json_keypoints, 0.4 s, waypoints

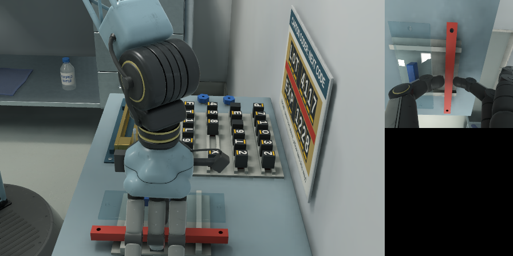R 901 -34 30, 0 -1 -100, 63 -78 1, 16, tips 0 -21 158, 30 120 161, 0 18 160, -30 120 161. Base. Camera 1296 -446 572, -54 66 -52, 77 64 2
{"arm": {"points": [900.6, -31.8, 150.0, 889.1, -19.4, 29.8, 911.9, -47.7, 30.2], "thumb": [0.0, -21.2, 157.7], "index": [30.3, 120.3, 160.9], "middle": [0.0, 18.5, 160.0], "ring": [-30.3, 120.3, 160.9]}, "base": [0.0, 0.0, 0.000]}

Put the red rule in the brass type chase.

{"arm": {"points": [900.3, -32.6, 148.9, 891.9, -23.9, 28.7, 908.7, -44.8, 29.0], "thumb": [0.0, -16.7, 157.7], "index": [30.3, 124.7, 156.7], "middle": [0.0, 13.5, 160.0], "ring": [-30.3, 124.7, 156.7]}, "base": [0.1, 0.0, 0.000]}
